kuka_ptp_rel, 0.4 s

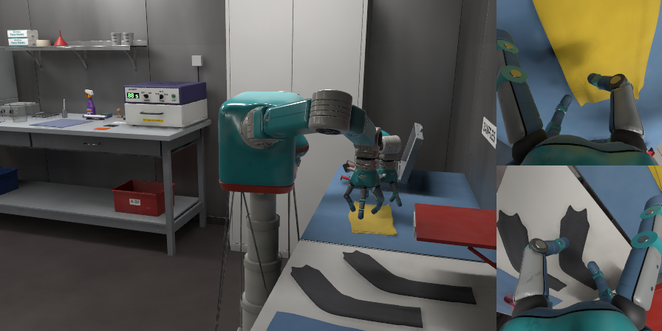R joints 93 75 -98 132 -88 68 -99, 340 -266 158, 0 0 -100, 99 -15 0, 44, tips 0 -29 123, 96 0 108, 0 28 123, -96 0 109. L joints 65 39 -70 95 -107 86 -87, 452 145 57, 0 0 -100, -90 -43 0, 38, tips 0 26 123, 96 0 108, 0 -26 123, -96 0 109. Torso joints 504. Base. Camera 232 -1601 628, -17 95 -25, 98 17 -1

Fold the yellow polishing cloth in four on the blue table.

R: GRIP(44.1)
L: PTP_REL {A1 -0.51, A2 3.38, A3 -2.48, A4 -3.13, A5 1.19, A6 -4.55, A7 -29.70}
L: GRIP(37.8)
